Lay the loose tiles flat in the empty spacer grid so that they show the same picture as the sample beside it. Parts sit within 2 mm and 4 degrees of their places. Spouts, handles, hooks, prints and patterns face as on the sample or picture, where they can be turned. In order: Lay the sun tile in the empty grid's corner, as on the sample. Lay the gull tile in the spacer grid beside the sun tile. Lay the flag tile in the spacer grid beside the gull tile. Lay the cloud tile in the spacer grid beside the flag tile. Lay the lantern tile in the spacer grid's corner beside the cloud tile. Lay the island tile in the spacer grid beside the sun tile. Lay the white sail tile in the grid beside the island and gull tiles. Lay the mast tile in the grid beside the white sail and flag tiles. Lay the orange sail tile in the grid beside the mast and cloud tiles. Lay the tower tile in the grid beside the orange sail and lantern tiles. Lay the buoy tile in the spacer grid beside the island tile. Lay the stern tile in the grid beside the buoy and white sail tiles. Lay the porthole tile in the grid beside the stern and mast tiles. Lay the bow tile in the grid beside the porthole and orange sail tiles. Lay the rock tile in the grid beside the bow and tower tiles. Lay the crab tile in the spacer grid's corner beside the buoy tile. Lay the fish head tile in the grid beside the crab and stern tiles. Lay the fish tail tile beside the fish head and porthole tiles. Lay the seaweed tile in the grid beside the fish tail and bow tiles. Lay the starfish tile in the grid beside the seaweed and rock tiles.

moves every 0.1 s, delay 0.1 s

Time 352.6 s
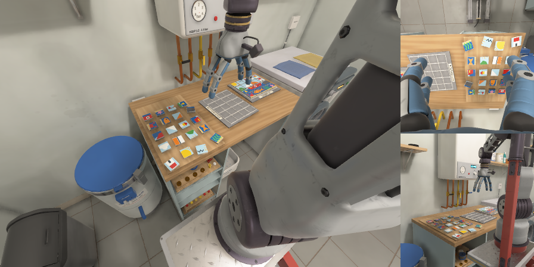C548 R523561356499600500416499446126t518426647i518574647m482574647r482426647e533465268

hold
R497501498500498500500t500504500i500496500m500496500r500504500
R492504496500495500500t500507500i500493500m500493500r500507500
R482508491500490500500t500510500i500490500m500490500r500510500
R471512485500484500500t500510500i500490500m500490500r500510500
R462516479500478500500t500509500i500490500m500490500r500510500
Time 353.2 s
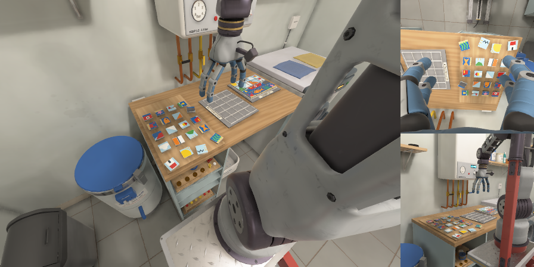C548 R515564351500600500425500434111t518437647i518563647m482563647r482437647e533465267

R456518476500474500500t500507500i500489500m500489500r500511500
R453520474500472500500t500505500i500489500m500489500r500511500
R452521474500471501500t500505500i500489500m500489500r500511500
R452521474500472501500t500506500i500489500m500489500r500511500
R451520474500472501500t500507500i500489500m500489500r500511500
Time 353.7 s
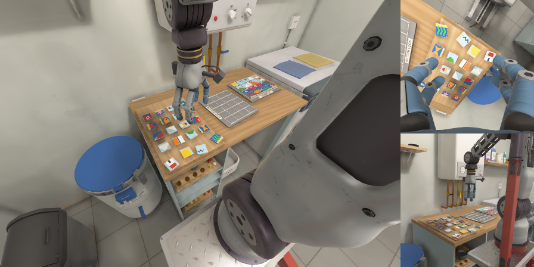C548 R490575338500600500467500406085t518447647i518547647m482547647r482453647e534465268

R451520474499471501500t500508500i500489500m500489500r500511500
R452521474499471501500t500509500i500489500m500489500r500511500
R452521474500472501500t500509500i500488500m500488500r500512500
R451521474500472501500t500509500i500495500m500495500r500505500
R451521474499472500500t500509500i500495500m500495500r500505500
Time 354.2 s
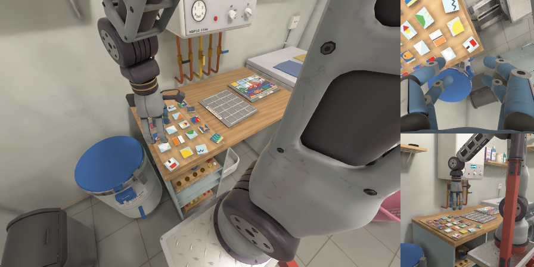C548 R467585324500600501514500401058t518458647i518533647m482533647r482467647e527465276

R451521474499472500500t500509500
R451521474500472501500t500505500
R452520475500471501500t500506500
R455519476499473501500t500504499i500494499m500494499r500506499
R459518479499477501500t500507498i500489497m500489497r500511497
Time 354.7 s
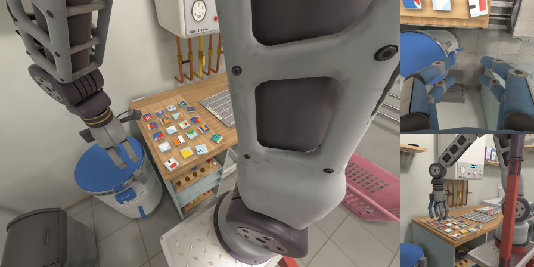C548 R441596310501600501563500422045t518469647i518530647m482530647r482470647e507469282

R469515484500482501500t500501500i500500499m500500499r500500499
R480512490500488500500i500504500m500504500r500496500
R489507495499494500500
Ri500503501m500503501r500497501
R500500500500500501500
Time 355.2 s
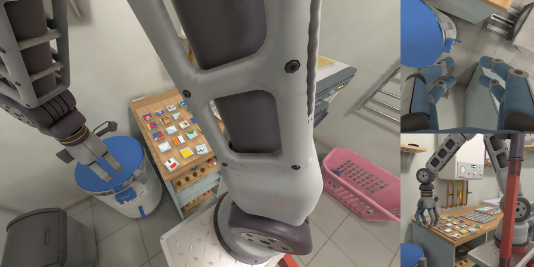C548 R429602304501600500580499440042t518471647i518529646m482529646r482471646e493474283

hold
R500500500
B499500495
B496500483
B491500467
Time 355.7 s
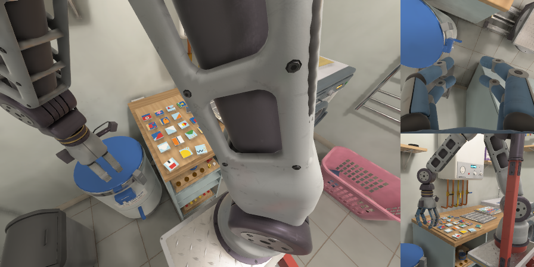C548 R429602304500600500580500440042t518471647i518529647m482529647r482471647e493473283

B487500452
B485499441
B483498434
B482498432
B483497434
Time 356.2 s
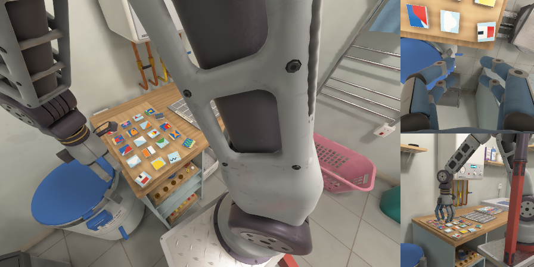C548 R429602304500600500580500440042t518471647i518529647m482529647r482471647e493473283

B485496440
B488497451
B492497465
B496498481
hold
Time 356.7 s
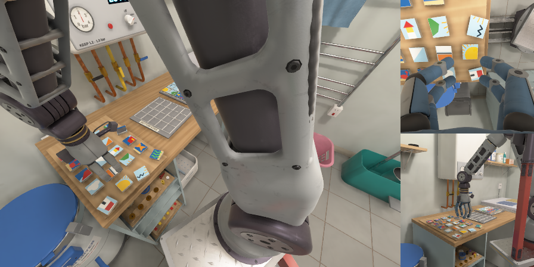C548 R429602304500600500580500440042t518471647i518529647m482529647r482471647e493473283

hold
hold
hold
hold
R500519497
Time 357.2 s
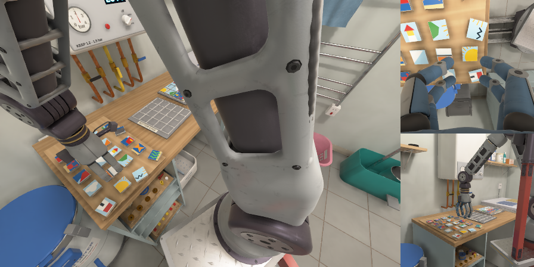C548 R429602304500600500580500440042t518471647i518529647m482529647r482471647e493473283

R501538495
R501548494
R501545494
R501528497
R500509499
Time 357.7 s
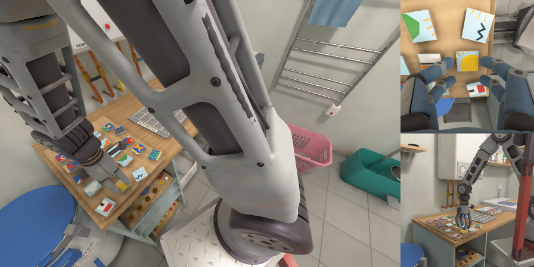C548 R430623301500600500580500439042t518471647i518529647m482529647r482471647e479481286

R500500500
hold
hold
hold
R501506500500499500500
R501512501t500502500i500498500m500498500r500502500
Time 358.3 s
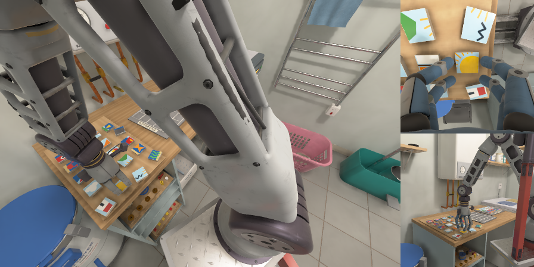C548 R430623301500600500580500440042t518471647i518529647m482529647r482471647e478481287

R501512501t500504499i500496499m500496499r500504499
R500508500t500507498i500490498m500490498r500510498
R500504500t500501500i500499500m500499500r500501500
Rt500498501
R500501500i500504501m500504501r500497501
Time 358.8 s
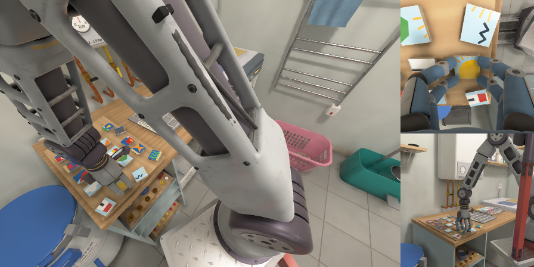C548 R430627301500600500580500440033t518476646i518524646m482524646r482476646e476483288

Rt500501500i500500501m500500501r500500501
Rt500505500i500496501m500496501r500504501
Ri500495500m500495500
Rt500505500i500494500m500494500r500505500
Rt500505500i500493499m500493499r500506499
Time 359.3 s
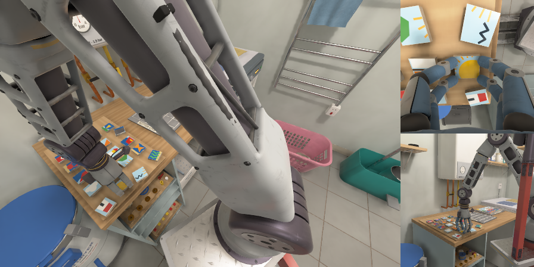C548 R430627301500600500580500440029t518479647i518523647m482523647r482476647e476483288

Rt500501500i500497499m500498499r500503499
Rt500505498i500492497m500492497r500509497
Rt500510496i500486495m500486495r500515495
Rt500512496i500481494m500482494r500519494
Rt500512496
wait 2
R500497500
R501492501500501500500
R501486507500505500500
R501484516500510500500
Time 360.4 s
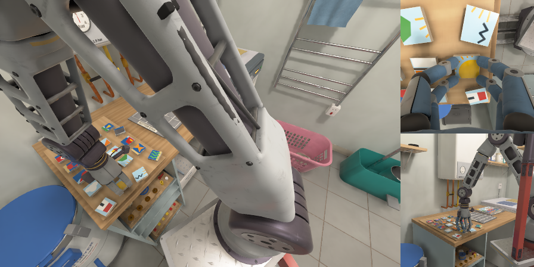C548 R430625302500600500579500439028t518479647i518523647m482523647r482476647e478482288

R501485531500520500500
R502488544500530500500
R504493556500538500500
R505497563500542500500
R504500566500544500500
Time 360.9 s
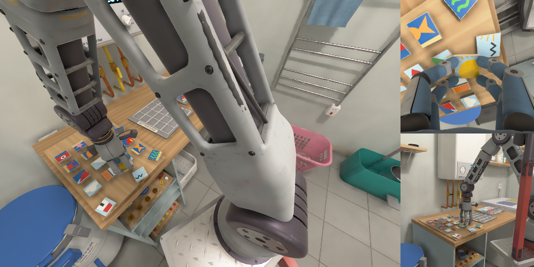C548 R431619320500600500546500411028t518479647i518523647m482523647r482476647e482481295

R504502566501544500500
R504503566501544500500
R504504565501544500500
R505504565501545500500
R505504565501545500500
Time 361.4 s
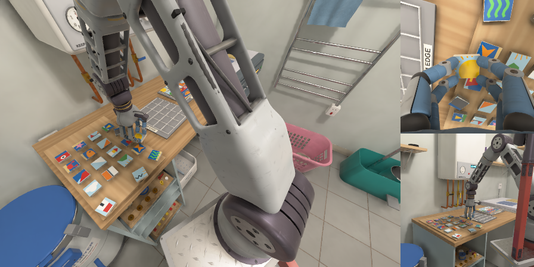C548 R433620360500600499457499410028t518479647i518523647m482523647r482476647e482491318

R504504566501544500500
R504504566501544500500
R504504565501545500500
R504503565501545500500
R504503565501544500500
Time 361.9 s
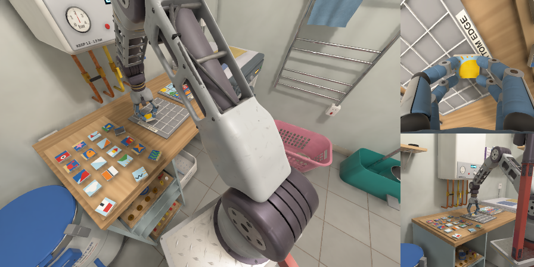C548 R435622396500600500404500473028t518479647i518523647m482523647r482476647e482507338

R505503564501543500500
R504503559501540500500
R503502550501534501500
R502501535501524501500
R501501521501515500500
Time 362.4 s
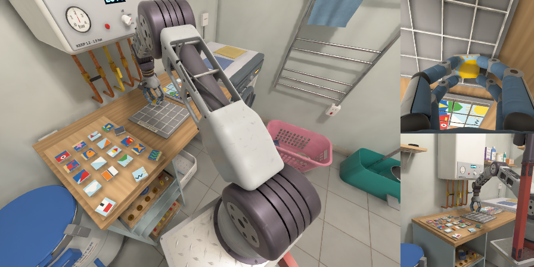C548 R437623427500600500410500543028t518479647i518523647m482523647r482476647e483528353

R500500510501507500500
R500500503
hold
hold
hold
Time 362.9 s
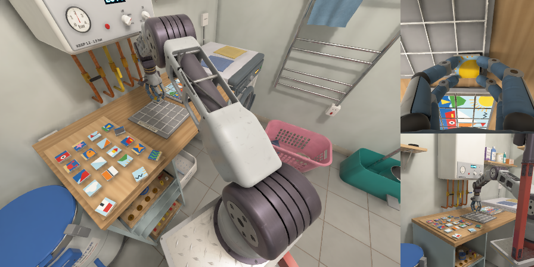C548 R437624431500600500414500551028t518479647i518523647m482523647r482476647e483530355

hold
R499500500
hold
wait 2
R498501502
R497502504
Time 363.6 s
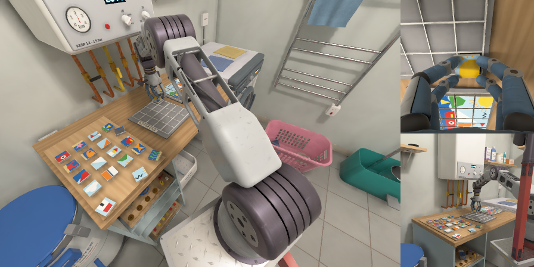C548 R437624431500600500414500551028t518479647i518523647m482523647r482476647e483531355

R497504503
R498504502
R499505501
R500507500
hold
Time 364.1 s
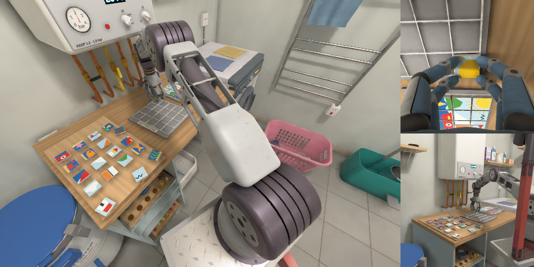C548 R435626432500600500414500551028t518479647i518523647m482523647r482476647e482534356

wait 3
R500501500i500482494
Rt500508497i500487496m500487496r500514496
Rt500501499i500495498m500495498r500505498
Rt500496500i500502500m500502500r500499500
Rt500495500i500503500r500498500
Rm500503500
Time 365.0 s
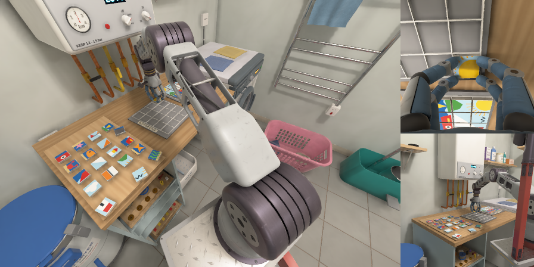C548 R435627432500600500414500551030t518477646i518523646m482523647r482476647e482534356

R500500500t500498500m500502500
R500497500t500496500i500506500m500504500r500496500
R501493499i500505500r500496500
R503491494500501500500i500503500m500503500
R506492486
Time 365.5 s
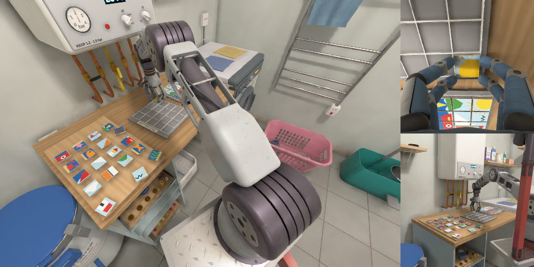C548 R436625432500600500414500551042t518471647i518529647m482528647r482472647e482531355

R511493473500502500500
R516494460500504500500
R519495449500504500500
R520496443500505500500
R518497440499505500500
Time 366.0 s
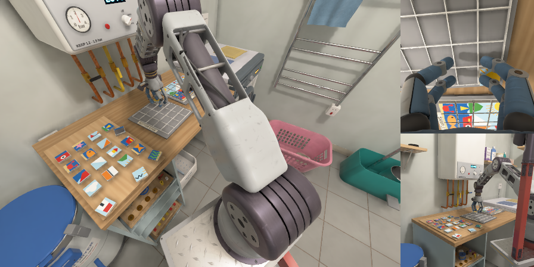C548 R444622412500600501417499557043t518471647i518529647m482529647r482471647e488507342

R515498439499505500500
R512498439499505500500
R509497439499505500500
R506497439499505499500
R504497439499505499500
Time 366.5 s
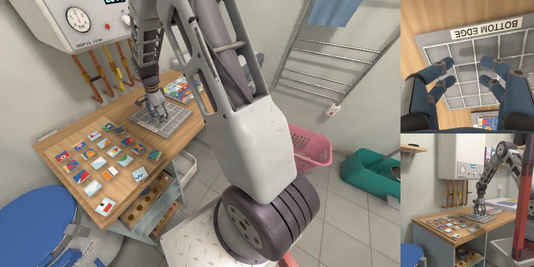C548 R451620378500600501424499564043t518471647i518529647m482529647r482471647e491489324

R501497439499505500500
R498497439499505500500
R495498439499505500500
R492499439499505500500
R489501439500505500500
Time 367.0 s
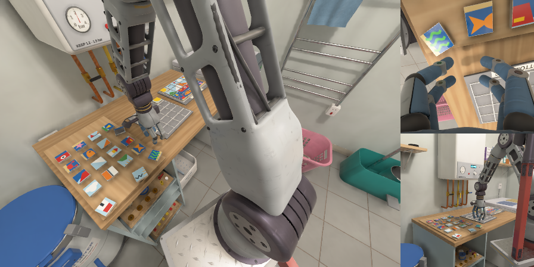C548 R451619348500600500429500571043t518471647i518529647m482529647r482471647e492481309

R487504439500505500500
R486506444499505500500
R486507453499504500500
R490507467499503500500
R493506480
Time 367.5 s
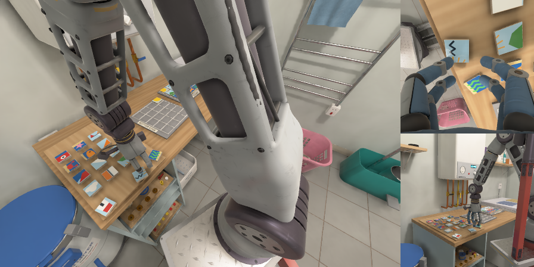C548 R444622316501600501436500577043t518471647i518529647m482529647r482471647e487478293

R497503491
R499501497
hold
hold
hold
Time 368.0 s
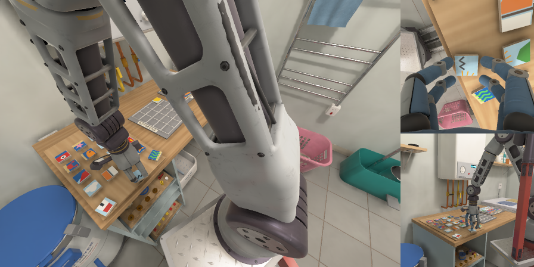C548 R443623312501600500437500578043t518471647i518529647m482529647r482471647e486479292

hold
R502506501
R504511502t500502500i500498500m500498500r500502500
R503511501t500503499i500495499m500495499r500505499
R501507500t500507499i500490498m500490498r500510498
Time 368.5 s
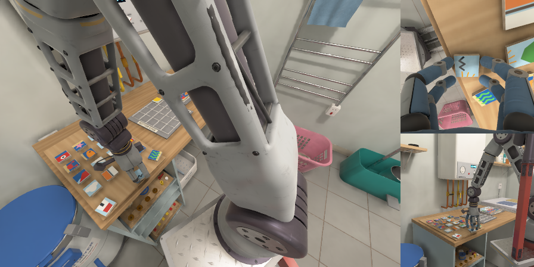C548 R444626312501600500437500578040t518472646i518528647m482527647r482472647e483480294

R500504500t500501500i500498500m500498500r500502500
Ri500502501m500502501r500498501
Ri500504501m500504501r500497501
Rt500503500i500502500m500501500r500499500
R500501500t500504500
Rt500504500
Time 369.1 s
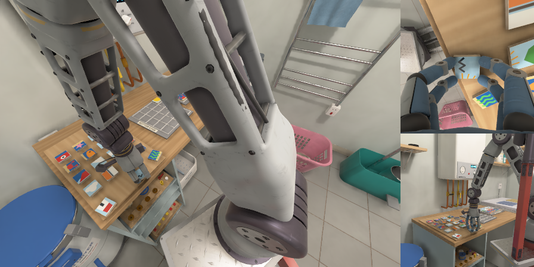C548 R444627312501600500437500578035t518476646i518526646m482526646r482474646e483481294

Rt500504500i500501500
Rt500505500
Rt500505500
Rt500502499i500496499m500496499r500504499
Rt500506498i500489498m500489498r500511498
Rt500510496i500483495m500483495r500517495
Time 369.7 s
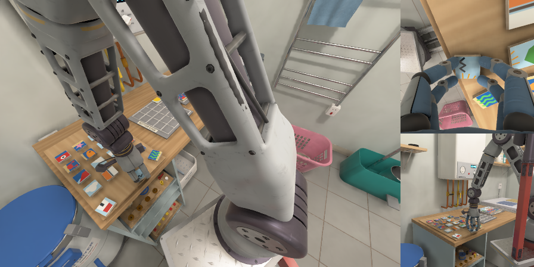C548 R444627312501600500437500578030t518480646i518525646m482524646r482476646e483481294

Rt500511496i500484495m500483495r500517495
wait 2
R500496500
R500490501
R500484507500497501500
R500481516500493501500
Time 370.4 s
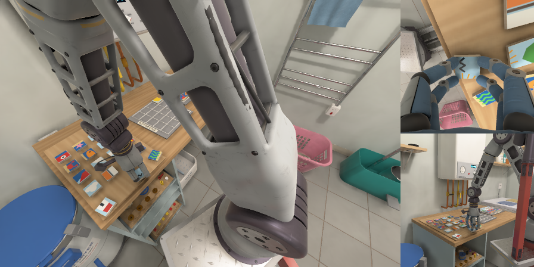C548 R444624313500600500437500577029t518480646i518524646m482524646r482477646e486479293

R501483530500486500500
R502487543500479499500
R502492555500473499500
R502495561500470500500
R502498564500468500500
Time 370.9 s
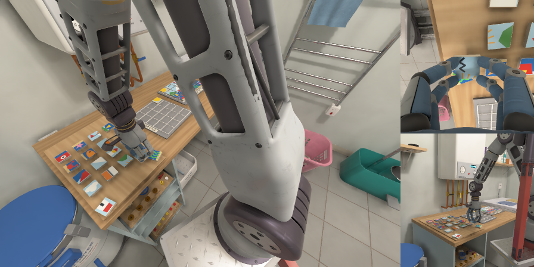C548 R444617331500600500416500554029t518480646i518524646m482524646r482477646e490479300

R502499565501468500500
R502500564501468500500
R502500564501468499500
R501501564501468499500
R501501564500468500500
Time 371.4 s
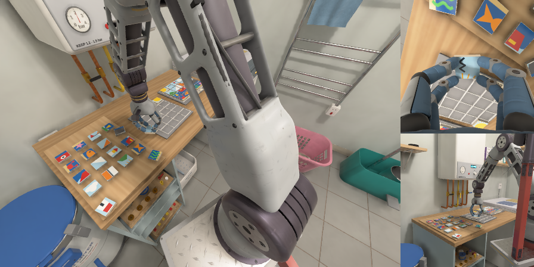C548 R445617366500600500400500498029t518480646i518524646m482524646r482477646e490487318

R502501564500468500500
R502502564501468500500
R502504564501468500500
R502506563501469500500
R502508557501472500500
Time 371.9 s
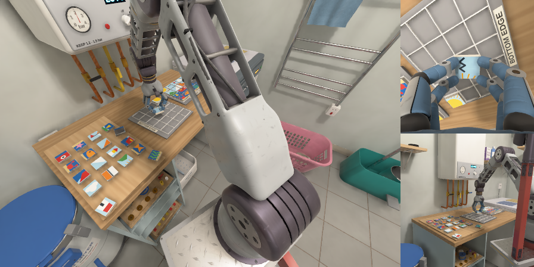C548 R446618402500600499419500441029t518480646i518524646m482524646r482477646e489502337

R501509548500475500500
R501509534500482500500
R500507521501490500500
R500503510501495500500
hold
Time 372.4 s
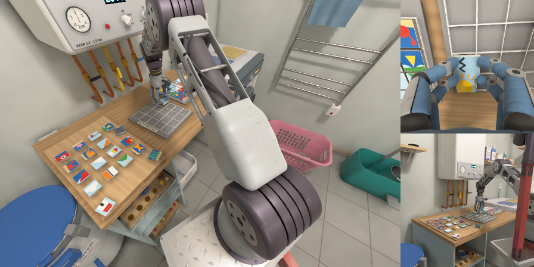C548 R446622425500600500449500414029t518480646i518524646m482524646r482477646e488519351

hold
hold
R499505500
R498510500
R498511500
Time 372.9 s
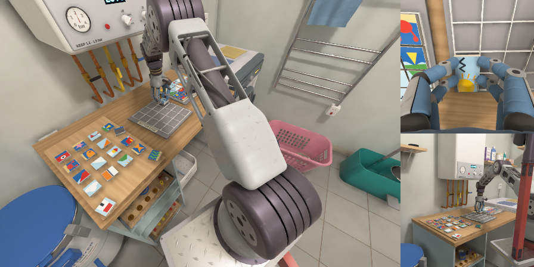C548 R446624425500600500449500414029t518480646i518524646m482524646r482477646e487521352

R499508500
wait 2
R500501500
hold
Rr500516495
Rt500507497i500488497m500488496r500512496
Rt500500499i500496499m500496499r500504499
Rt500495500i500501500m500501500r500498500
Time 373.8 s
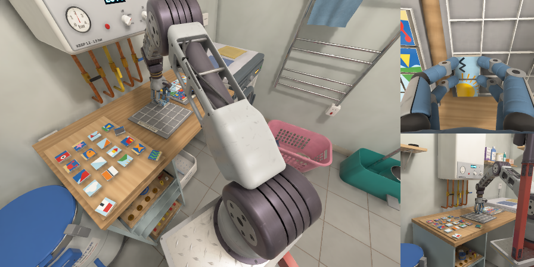C548 R445627425500600500449500414029t518479646i518524646m482524646r482476646e487522352

Rt500495501i500502501m500502501
Rt500495501m500503501r500498500
R500500500i500503501m500504501r500497501
R500496500t500496500i500504500m500507500r500496500
R500492499t500497500
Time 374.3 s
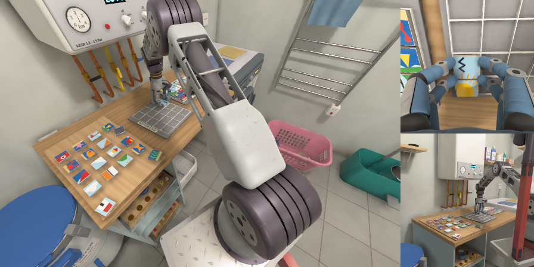C548 R445626425500600500449500414038t518473647i518527647m482527647r482473647e487521352

R499487493m500502500r500498500
R497485484500501500500
R494486470
R490490457500501500500
R484493448500502500500
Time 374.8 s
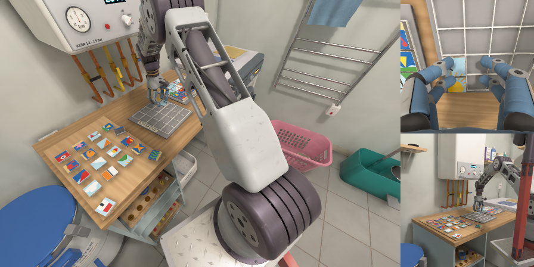C548 R443620413500600500448500414042t518471647i518529647m482529647r482471647e487510344

R480497444500502500500
R475500446500502500500
R471502450
R468504454499502500500
R464503458
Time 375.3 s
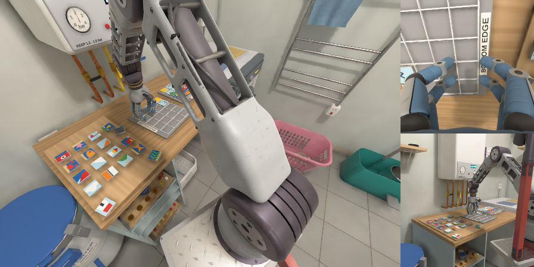C548 R429620384500600501445501417042t518471647i518529647m482529647r482471647e480500329

R460503463499502500500
R457504467500502500500
R453504472500502501500
R448503476500502501500
R445503480
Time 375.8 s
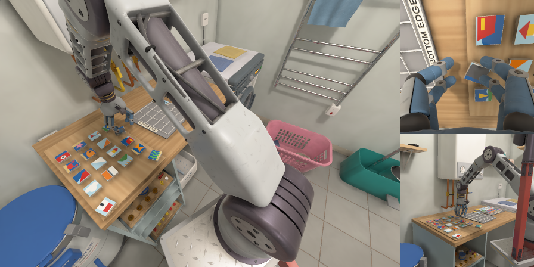C548 R405621367500600500442500419042t518471647i518529647m482529647r482471647e467505320

R443503484500502500500
R445503489
R451503492500501501500
R464502496500501501500
R478501499
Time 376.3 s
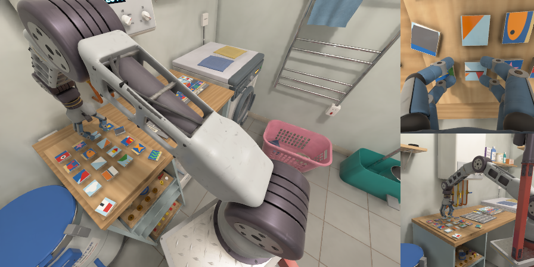C548 R378623361500600500440500420042t518471647i518529647m482529647r482471647e452521318

R489500500
hold
hold
R501500500
R501501500
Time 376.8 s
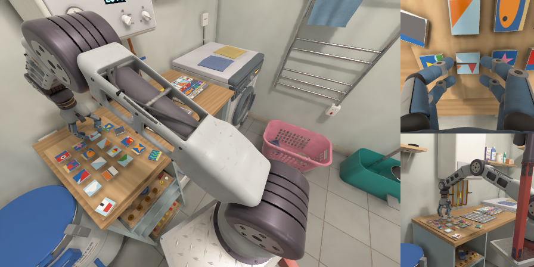C548 R375623361500600500440500420042t518471647i518529647m482529647r482471647e450523318

R500505499
R499510499500501500500t500502500i500498500m500498500r500502500
R499511499t500503499i500496499m500495499r500505499
R499508500t500507499i500490498m500490498r500510498
R500504500t500501500i500499500m500498500r500501500
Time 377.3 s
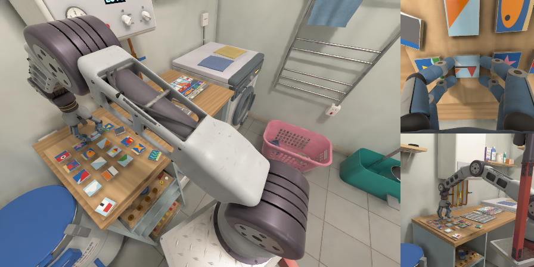C548 R375627360500600500439500421035t518474646i518525646m482525646r482475646e450525318

Rt500499501m500502501r500498501
R500501500i500504501m500504501r500496501
Rt500501500i500499500m500500501r500501500
Rt500505500i500496500m500496500r500505500
hold
Rt500505500i500496500m500495500r500505500
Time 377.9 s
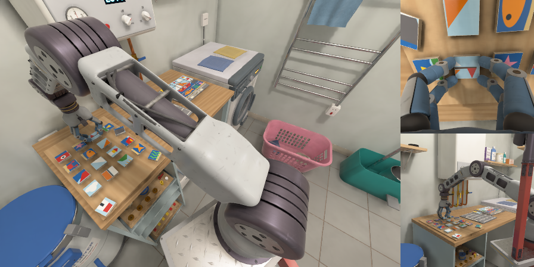C548 R374627360500600500439500421032t518476647i518524646m482524647r482476647e449525318

Rt500505500i500496500m500495500r500501500
Ri500496500m500499500
Rt500504498i500495498m500494498r500507498
Rt500509496i500488496m500487495r500514495
Rt500513495i500483494m500482493r500519493
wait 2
R500496500
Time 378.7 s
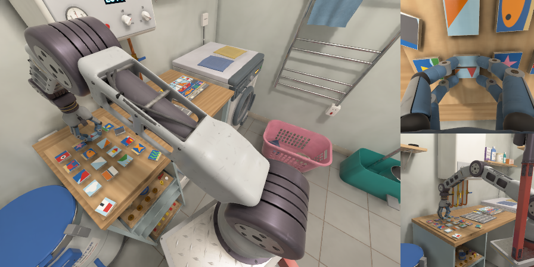C548 R374627360500600500439500421028t518479647i518523646m482523647r482476647e449526318

R502491500
R508484499500505500500
R517481499500512500500
R532482501500523500500
R546487502500533500500
